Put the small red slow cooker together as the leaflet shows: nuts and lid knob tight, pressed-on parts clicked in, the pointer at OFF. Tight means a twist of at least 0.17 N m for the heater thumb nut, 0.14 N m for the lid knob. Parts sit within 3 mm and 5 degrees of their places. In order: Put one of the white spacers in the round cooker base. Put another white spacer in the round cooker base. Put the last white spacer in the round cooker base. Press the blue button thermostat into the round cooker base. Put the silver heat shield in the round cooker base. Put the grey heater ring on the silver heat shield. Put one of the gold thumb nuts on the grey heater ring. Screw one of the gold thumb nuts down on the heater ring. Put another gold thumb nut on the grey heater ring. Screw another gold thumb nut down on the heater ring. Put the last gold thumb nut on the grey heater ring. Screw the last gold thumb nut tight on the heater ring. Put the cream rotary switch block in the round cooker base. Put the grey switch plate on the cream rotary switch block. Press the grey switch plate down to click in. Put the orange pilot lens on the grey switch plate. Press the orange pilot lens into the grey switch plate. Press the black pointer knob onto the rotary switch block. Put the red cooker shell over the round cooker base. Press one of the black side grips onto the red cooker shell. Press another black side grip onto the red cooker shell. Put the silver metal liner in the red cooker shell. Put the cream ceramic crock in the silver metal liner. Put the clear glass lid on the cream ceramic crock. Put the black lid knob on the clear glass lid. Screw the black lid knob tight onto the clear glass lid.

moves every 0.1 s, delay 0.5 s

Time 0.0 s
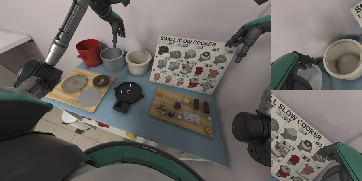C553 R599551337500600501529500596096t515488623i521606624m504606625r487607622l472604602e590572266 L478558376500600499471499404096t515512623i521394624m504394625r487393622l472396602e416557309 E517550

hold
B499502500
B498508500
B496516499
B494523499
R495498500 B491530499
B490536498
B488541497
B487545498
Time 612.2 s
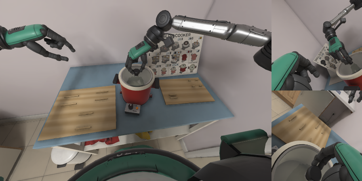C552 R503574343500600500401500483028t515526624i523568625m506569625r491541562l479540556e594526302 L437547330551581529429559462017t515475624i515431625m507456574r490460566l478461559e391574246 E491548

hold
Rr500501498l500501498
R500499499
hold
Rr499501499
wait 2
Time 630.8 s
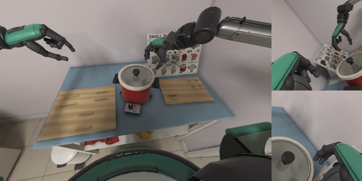C552 R526561344481597513442478578060t515509624i524584625m507585625r490540566l478539559e620526274 L437547330551581529429559462017t515475624i515431625m507456574r490460566l478461559e390574246 E491548

R537488504506484507500
R536488505507483508500
R536488505507483508500
R535488505506484507500
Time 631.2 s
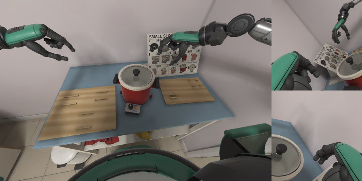C552 R542555347466593517429463560060t515509624i524584625m507585625r490540566l478539559e626531260 L437547330551581529429559462017t515475624i515431625m507456574r490460566l478461559e390574246 E491548

R533489504505485507500
R526491503504487506500
R518494502503491504500
R508497501502495501500
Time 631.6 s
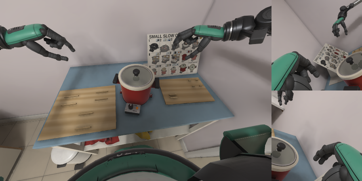C552 R558550348452586517422449538060t515509624i524584625m507585625r490540566l478539559e627532256 L437547330551581529429559462017t515475624i515431625m507456574r490460566l478461559e391574246 E491548

hold
hold
hold
hold
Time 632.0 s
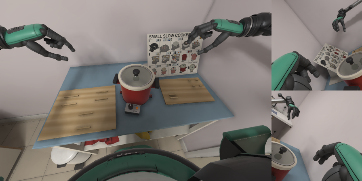C552 R569545350442580514422440520060t515509624i524584625m507585625r490540566l478539559e626531260 L437547330551581529429559462017t515475624i515431625m507456574r490460566l478461559e390574245 E491548

hold
R500501500
hold
hold
hold
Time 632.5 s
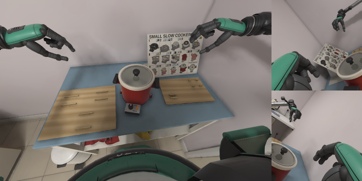C552 R570545350442580514422440518060t515509624i524584625m507585625r490540566l478539559e626531261 L437547330551581529429559462017t515475624i515431625m507456574r490460566l478461559e390574246 E491548

hold
hold
hold
hold
hold
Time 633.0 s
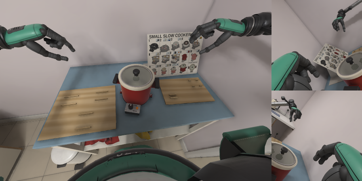C552 R570546350442580514422440518060t515509624i524584625m507585625r490540566l478539559e626531261 L437547330551581529429559462017t515475624i515431625m507456574r490460566l478461559e391574246 E491548

hold
hold
hold
hold
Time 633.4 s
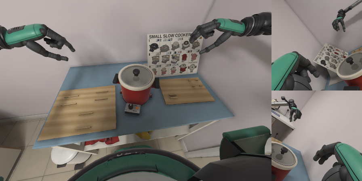C552 R570546350442580514422440518060t515509624i524584625m507585625r490540566l478539559e626531261 L437547330551581529429559462017t515475624i515431625m507456574r490460566l478461559e391574246 E491548

hold
hold
hold
hold
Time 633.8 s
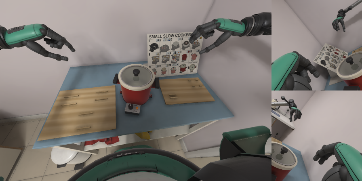C552 R570546350442580514422440518060t515509624i524584625m507585625r490540566l478539559e626531261 L437547330551581529429559462017t515475624i515431625m507456574r490460566l478461559e391574246 E491548

done
